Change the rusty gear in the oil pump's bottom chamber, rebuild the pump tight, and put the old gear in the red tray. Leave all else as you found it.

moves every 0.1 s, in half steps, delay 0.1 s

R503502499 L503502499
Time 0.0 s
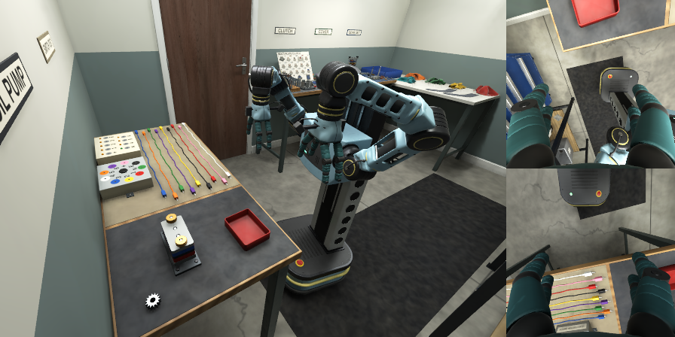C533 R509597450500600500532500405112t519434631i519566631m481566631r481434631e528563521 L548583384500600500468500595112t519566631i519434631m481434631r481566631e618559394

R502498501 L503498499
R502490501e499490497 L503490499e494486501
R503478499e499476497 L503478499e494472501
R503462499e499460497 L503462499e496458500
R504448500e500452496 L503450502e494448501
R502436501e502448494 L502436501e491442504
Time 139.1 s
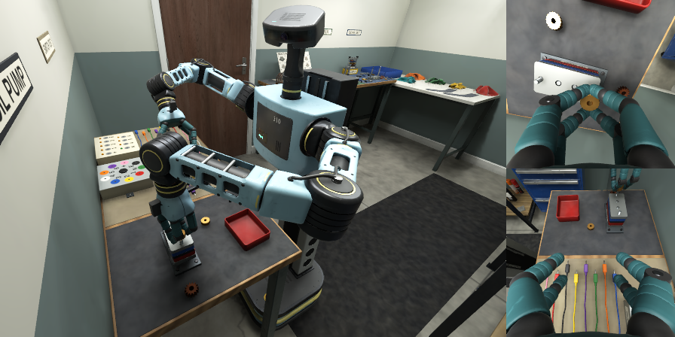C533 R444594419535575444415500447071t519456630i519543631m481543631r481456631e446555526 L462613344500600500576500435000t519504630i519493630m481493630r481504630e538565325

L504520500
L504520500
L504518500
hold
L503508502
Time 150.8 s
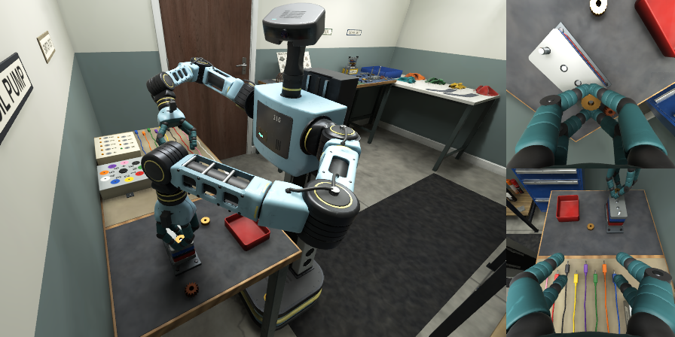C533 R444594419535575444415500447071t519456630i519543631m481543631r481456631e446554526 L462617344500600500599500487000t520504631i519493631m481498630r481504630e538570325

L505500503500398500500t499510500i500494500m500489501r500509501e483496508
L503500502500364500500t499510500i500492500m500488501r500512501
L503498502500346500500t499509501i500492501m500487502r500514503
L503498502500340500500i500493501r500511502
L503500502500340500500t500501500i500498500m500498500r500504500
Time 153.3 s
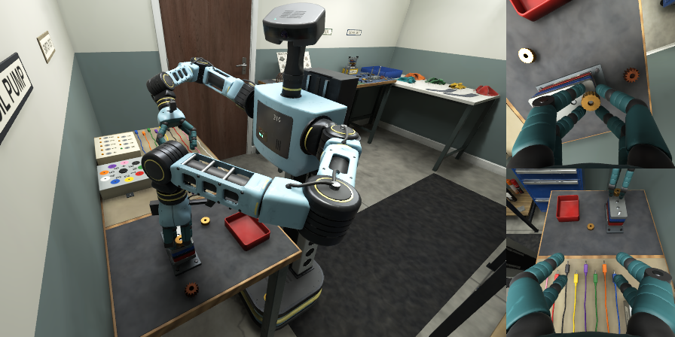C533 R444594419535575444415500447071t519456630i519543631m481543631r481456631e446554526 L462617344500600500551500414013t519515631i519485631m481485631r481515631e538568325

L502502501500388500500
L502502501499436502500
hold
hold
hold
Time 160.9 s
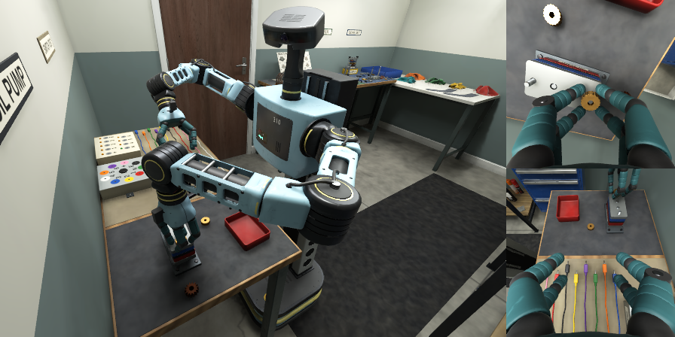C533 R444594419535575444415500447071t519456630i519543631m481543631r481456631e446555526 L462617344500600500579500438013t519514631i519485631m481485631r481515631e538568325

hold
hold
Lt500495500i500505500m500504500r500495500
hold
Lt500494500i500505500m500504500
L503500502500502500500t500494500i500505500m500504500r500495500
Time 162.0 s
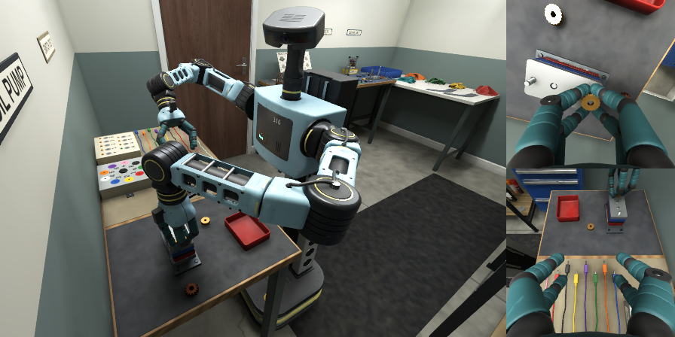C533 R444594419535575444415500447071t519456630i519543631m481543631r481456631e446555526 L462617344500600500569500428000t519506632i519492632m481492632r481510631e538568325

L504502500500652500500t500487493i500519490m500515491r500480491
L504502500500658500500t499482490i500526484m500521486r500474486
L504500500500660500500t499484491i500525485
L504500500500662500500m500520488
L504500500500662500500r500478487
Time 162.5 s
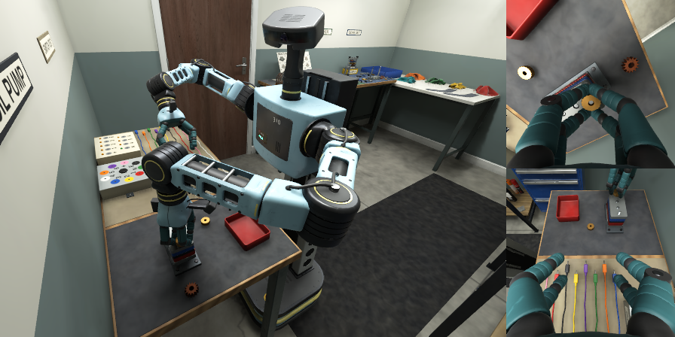C533 R444594419535575444415500447071t519456630i519543631m481543631r481456631e446555526 L462618344500600500473500404000t519503631i519493631m481495630r481506630e538569325

L503500502500662500500e484502506
L502500501500662500500
L502500501500662500500
L502500501500662500500
L502500501500660500500
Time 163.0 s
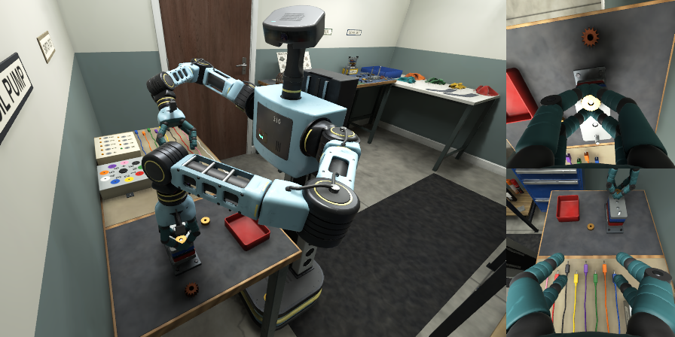C533 R444594419535575444415500447071t519456630i519543631m481543631r481456631e446555526 L462618344500600500402500481000t519503630i519493631m481495630r481506630e538569325

L502500501500660500500
L503500502502662501500
L503500502502662501500
L503500502500662500500
L503500502500662500500
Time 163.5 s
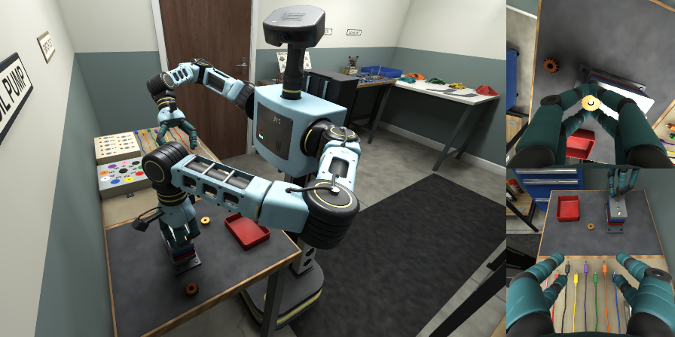C533 R444594419535575444415500447071t519456630i519543631m481543631r481456631e446555526 L462618344500600500448500586000t519503630i519493631m481495630r481506630e538570325

L503500502500662500500e480500509
L503500502500662500500
L503500502500662500500
L503500502500660500500
L503500502500660500500
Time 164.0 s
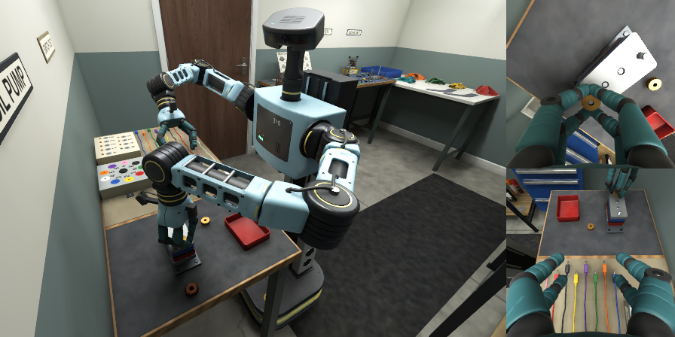C533 R444594419535575444415500447071t519456630i519543631m481543631r481456631e446556526 L462618344500600500554500584000t519503630i519493631m481495630r481506630e538570325

L503500502501662498500
L503500502501662498500e484500506
L503500502500654500500
L503500502500612500500
L503500502500564500500
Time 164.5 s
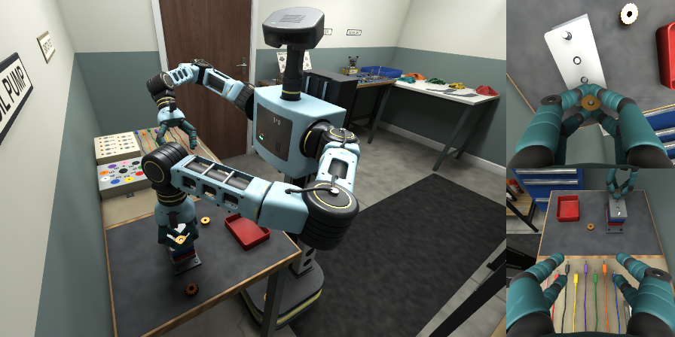C533 R444594419535575444415500447071t519456630i519543631m481543631r481456631e446555526 L462618344500600500600500496000t519503630i519493631m481495630r481506630e538570325

hold
hold
hold
hold
L503500502500496500500r500478488
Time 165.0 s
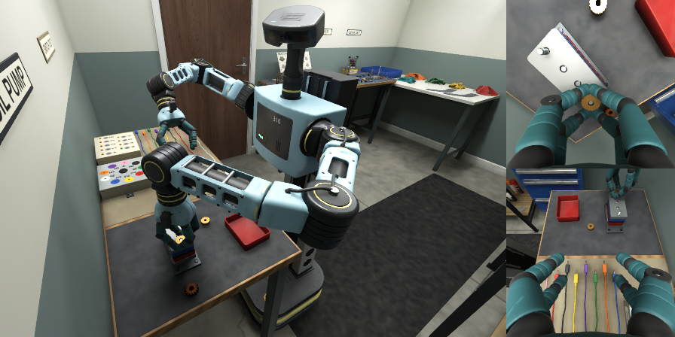C533 R444594419535575444415500447071t519456630i519543631m481543631r481456631e446555526 L462618344500600500599500485000t519503630i519493631m481495630r481506630e538570325

L503500502500482500500t499491495i500517490m500513492r500485492
L503500502500442500500t499502499i500504497m500501498r500498498
L503500502500396500500t499510501i500494500m500492501r500508501
L505500503499364502500t499510500i500492500m500491501r500509501
L505500503499348502500t500509500m500493501r500509501
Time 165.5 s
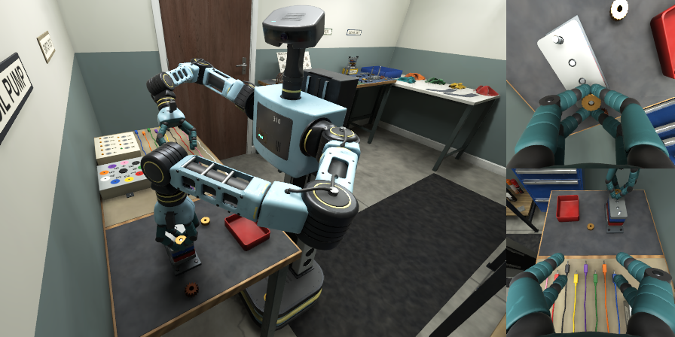C533 R444594419535575444415500447071t519456630i519543631m481543631r481456631e446555526 L462618344500600500596500529005t518511631i519490631m481490630r481510630e538570325

L503500502500342500500t500505500i500494500m500495501r500507501
L503500499500340500500t500501500i500498500m500498500r500502500
L503502499500338500500e483496508
L504502500500338500500
L503500502500338500500
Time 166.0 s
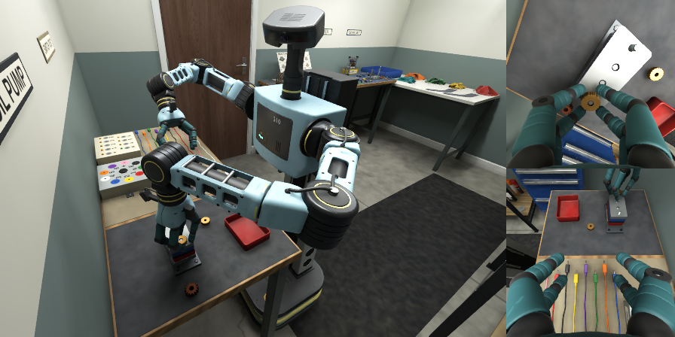C533 R444595419535575444415500447071t519456630i519543631m481543631r481456631e446556526 L462618344500600500518500598013t518515631i519485631m481485631r481515631e538570325

L503498502500338500500
L503500502500340500500
L503502502500340500500
L503502502500340500500
L504502500500338500500
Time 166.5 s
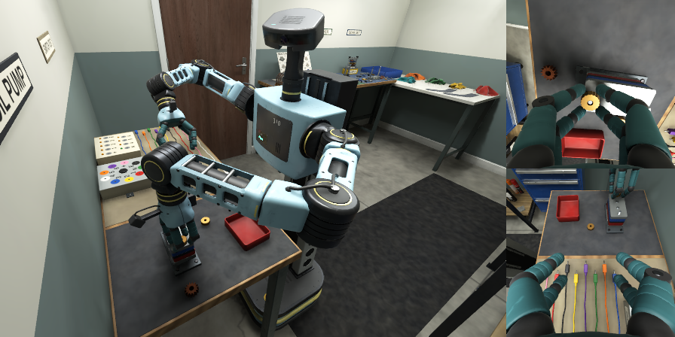C533 R444594419535575444415500447071t519456630i519543631m481543631r481456631e446556526 L462618344500600500420500560013t518515631i519485631m481485631r481515631e538570325

L504502500500338500500
L503502502498338499500
L503502502498338499500e484496506
L503500502500340500500
L503500502500340500500
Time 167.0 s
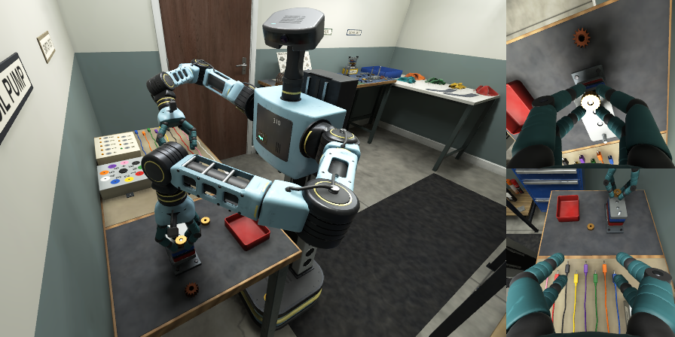C533 R444594419535575444415500447071t519456630i519543631m481543631r481456631e446555526 L462617344500600500410500455013t518515631i519485631m481485631r481515631e538569325

L504502500500340500500
L504500500500338500500
L503500502500338500500
L503500502500338500500
L503502502500338500500e480498509
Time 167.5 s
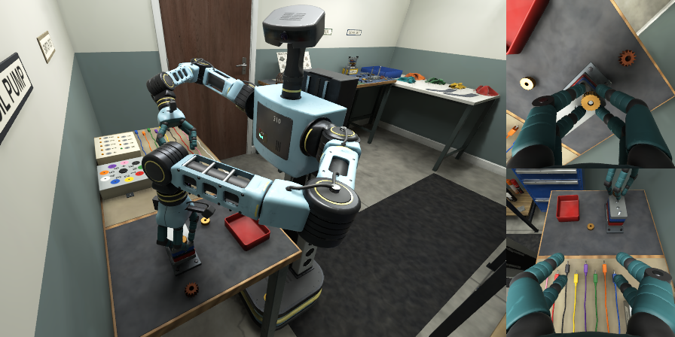C533 R444594419535575444415500447071t519456630i519543631m481543631r481456631e446555526 L462618344500600500500500400013t518515631i519485631m481485631r481515631e538569325

L502502501500340500500
L503500499500348500500
L502500501500388500500
L503500502
L503502502500472500500
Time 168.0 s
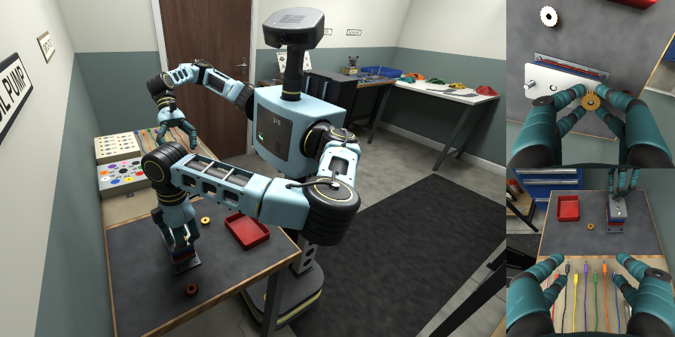C533 R444594419535575444415500447071t519456630i519543631m481543631r481456631e446555526 L462618344500600500579500439013t518515631i519485631m481485631r481515631e538568325

hold
hold
hold
Lt500496500i500505500m500504500r500495500
L504500500500502500500
Li500505500m500504500
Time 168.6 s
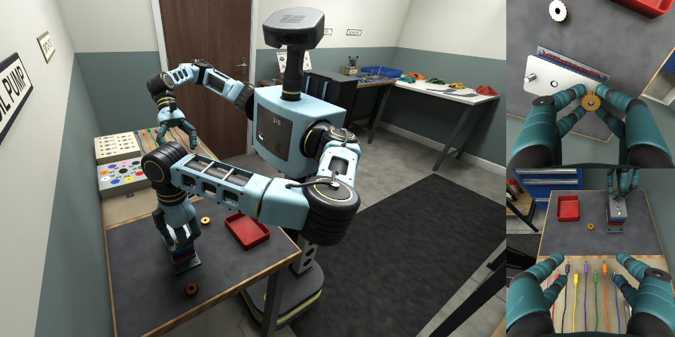C533 R444594419535575444415500447071t519456630i519543631m481543631r481456631e446555526 L462618344500600500581500441008t518512631i519488631m481487631r481512631e538568325

Lt500496500i500505500m500504500r500495500
L503500502500504500500t500496500i500505500m500504500r500495500
L503502502500516500500t500496500i500505500m500504500
L503502502500556500500t500496500i500505500m500505500r500495500
L503502502500602500500t500496500m500505500
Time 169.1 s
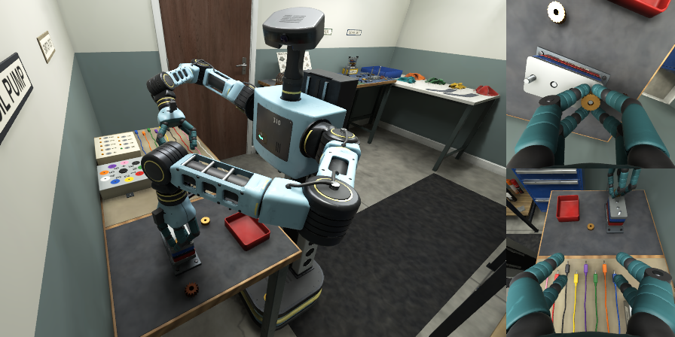C533 R444594419535575444415500447071t519456630i519543631m481543631r481456631e446555526 L462617344500600500577500437000t518508631i519492632m481491631r481508631e538568325

L503502502500636500500t500495498i500510496m500508497r500490496
L503502502500652500500t500489494i500519490m500516491r500482490
L503502502500658500500t500483491i500527484m500524485r500473484
L504502500500660500500m500523486e481502507
L504500500500662500500m500522487
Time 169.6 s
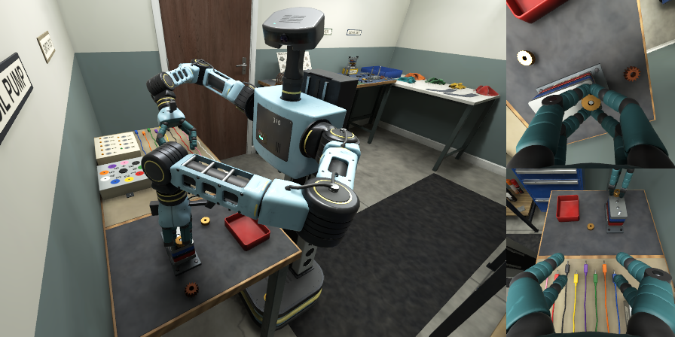C533 R444594419535575444415500447071t519456630i519543631m481543631r481456631e446555526 L462618344500600500495500400000t519505630i519494631m481495630r481506631e538569325

L504500500500662500500r500476486
L504500500500662500500
L502500501500662500500
L502500501500662500500
L503500502502662501500
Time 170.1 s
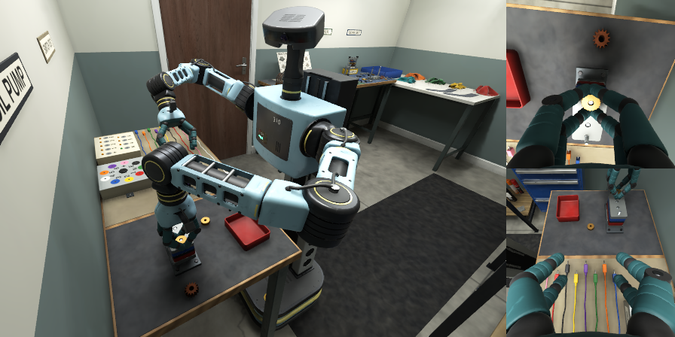C533 R444594419535575444415500447071t519456630i519543631m481543631r481456631e446555526 L462618344500600500408500460000t519504630i519494632m481495630r481505631e538570325

L503500502502662501500
L503500502500662500500e487500506
L503500502500662500500
L503500502500662500500
L503500502500662500500
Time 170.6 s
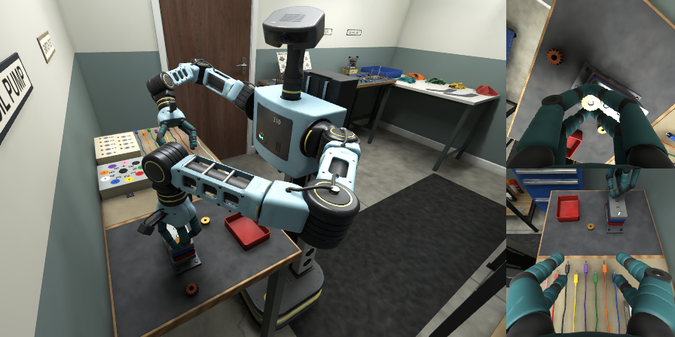C533 R444594419535575444415500447071t519456630i519543631m481543631r481456631e446555526 L462618344500600500431500572000t519504630i519494632m481495630r481505631e538570325

L503500502502662501500
L501500503502662501500t499487493
L499502509502664501500i500530483
L498502515502666501500t498492495i500532482
L500504519501666498500t499495497
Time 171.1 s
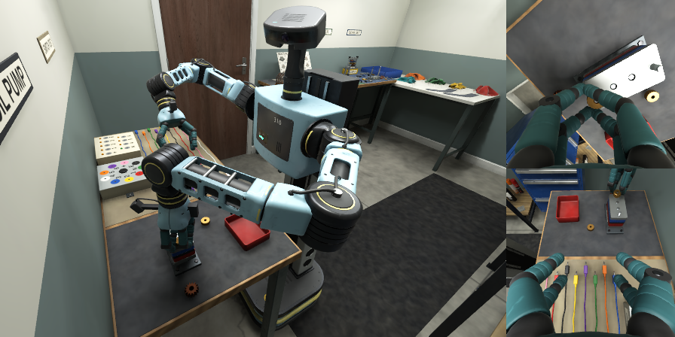C533 R445594418535576445415500447071t519456630i519543631m481543631r481456631e446555526 L463617342500600499532501595000t519494625i519484635m481496630r481505631e539570324

L500504522501666498500t500498499i500537480
L507504514501664498500t500498499e484504506
L511504512502664497500e487502506
L513504513502658497500
L514506519503618495500
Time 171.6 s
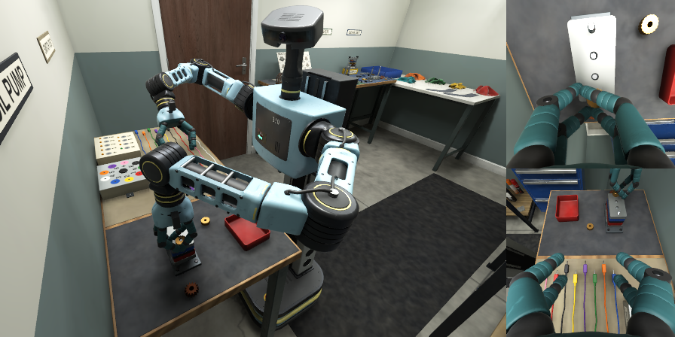C533 R444595418535576444415500447071t519456630i519543631m481543631r481456631e446555526 L461617342498600498597502525000t519491623i519479636m481496630r481506632e539570324

L515506529503574495500t500502501
Li500545478
R509498515 L510494514497500501500r500476485
L510494514500496500500m500520487r500477485
L510494514500498500500m500519487
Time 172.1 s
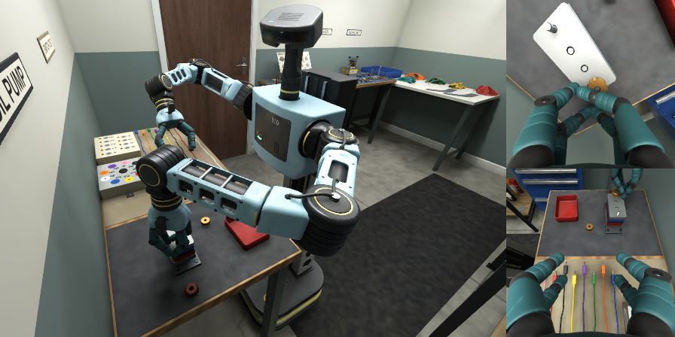C533 R444595418535575444415500447071t519456630i519543631m481543631r481456631e447555527 L459617340496600497600504494000t519491623i519479636m481496630r481506632e539570324

Lr500478485
Lm500518488
Lm500518488r500479486
L514496511m500517488r500480486
L512496510m500516489r500481487
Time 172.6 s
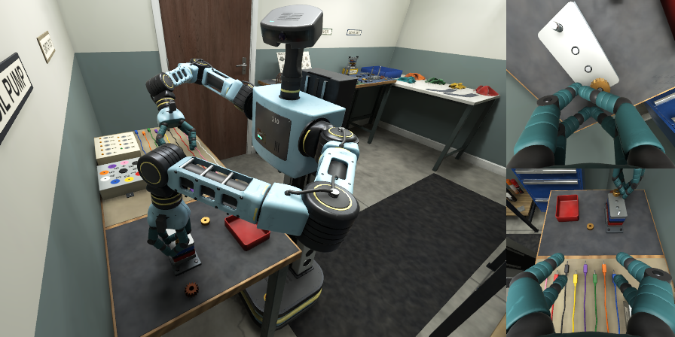C533 R444595419535575444415500447071t519456630i519543631m481543631r481456631e446555527 L459617340496600496600504494000t519492623i519481636m481495628r481506630e539570324

L511496509m500516489
L511498509m500515489r500482487
L509498508r500483488
L510498506m500514490
L508498505m500513491r500484489
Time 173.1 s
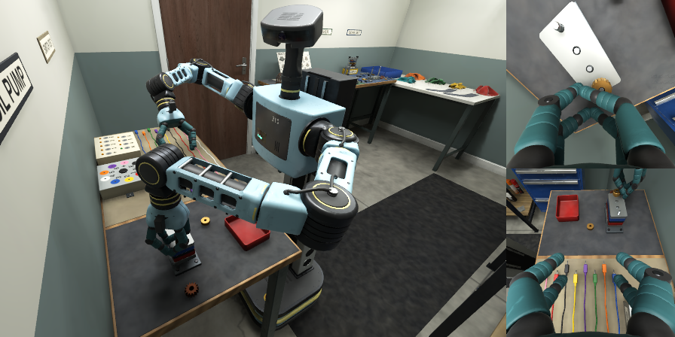C533 R444595419535575444415500447071t519456630i519543631m481543631r481456631e446555527 L458617340496600497600504494000t519492624i519483636m481495626r481506628e538570325

Li500538479
L510500504r500485490
L510496504t499500500i500535480m500512492r500486491
L511486505503500495500t500509503i500523487m500501498r500498497
L511478505t500523506i500503494m500483503r500516502
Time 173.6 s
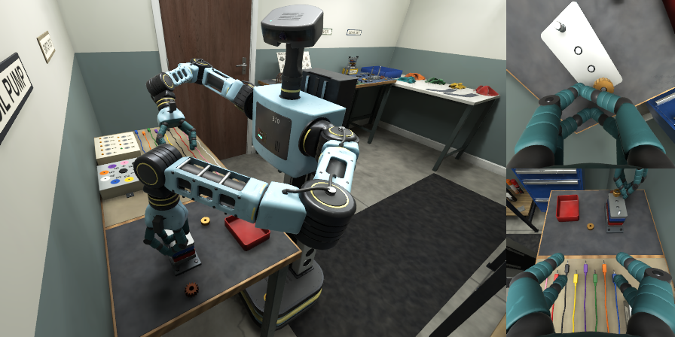C533 R444595419535575444415500447071t519456630i519543631m481543631r481456631e446555526 L458617340496600497600504493000t519494624i519485635m481495626r481506627e537570325

L515472507506498494500t500530506i500492496m500474505r500526504
L512480508506498494500t500525505i500485499m500477505r500523504
L511488512506496494500i500487501m500487503r500513503
L515492517503496495500m500496501r500504501
L523496524502496497500m500501500r500499500
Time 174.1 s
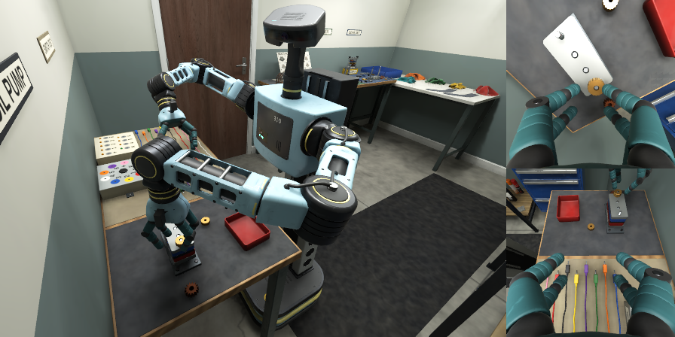C533 R444595419535575444415500447071t519456630i519543631m481543631r481456631e446554526 L460613342500600501600500496032t519524631i519476631m481471631r481529632e537569325

L527496524501496498500i500499500m500502500
Lr500498499
L512500510m500502500r500498500
Lr500498500
Lm500502500r500498500
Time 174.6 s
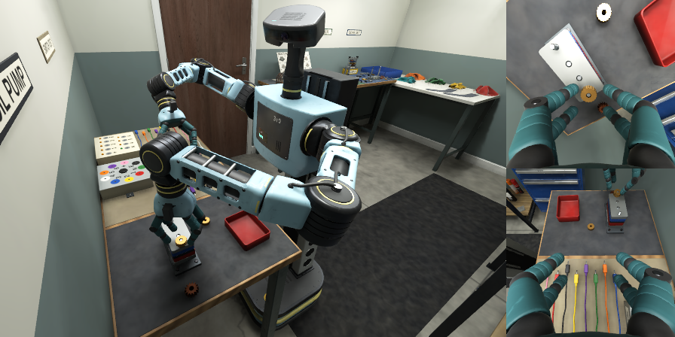C533 R444595419535575444415500447071t519456630i519543631m481543631r481456631e446554526 L463612345501600501600499497032t519525631i519476631m481474631r481526631e538569325

hold
hold
Lr500499500
Lr500499500
hold
Lr500499500
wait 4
L503502499
hold
hold
hold
L502504501500462500500t500496501i500506500m500507501r500495500
L500508500498424499500m500509501
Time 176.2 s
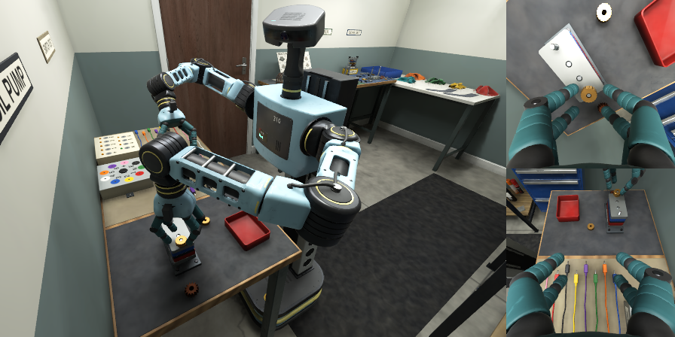C533 R444595419535575444415500447071t519456630i519543631m481543631r481456631e446554526 L463612344501600501600499498032t519525631i519476631m481475631r481524631e538569325

L500510500497386501500t500495500m500504500r500495500
L500514500497366501500t500494500i500505500m500505500r500495500
L502514501499354502500t500497499i500503499m500503499r500498499
L502516501499350502500t500493498i500510497m500512497r500490497
L503514502500348500500t500497499i500505499m500505499r500495499e487502506
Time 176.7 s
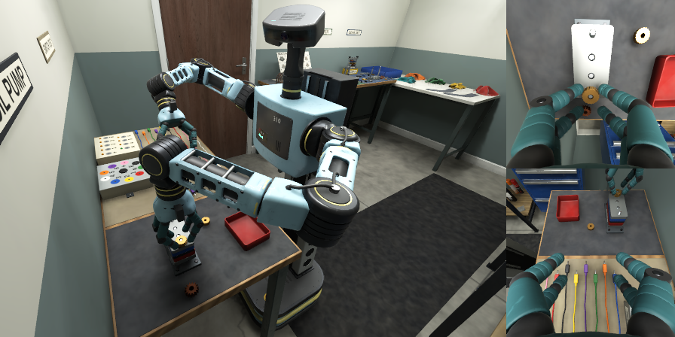C533 R444595419535575444415500447071t519456630i519543631m481543631r481456631e446554526 L462615344500600500563500578016t519517631i519484631m481485631r481517630e538570325

L503516502500352500500t500492497i500513495m500512495r500488496
L503514502500374500500t500499500i500502500m500501500r500499500
L503514502500404500500t500502502i500495502m500495502r500504502
L503512502500442500500t500504502m500492503
Li500492502m500492502r500506502
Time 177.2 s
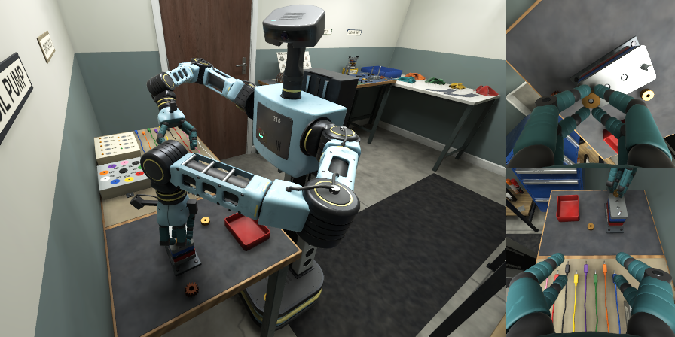C533 R444595419535575444415500447071t519456630i519543631m481543631r481456631e446554526 L462617344500600501491500600009t519514631i519489630m481489630r481512630e538570325

Li500497501m500497501r500502501
hold
hold
hold
Lt500495500i500506500m500505500r500495500
hold
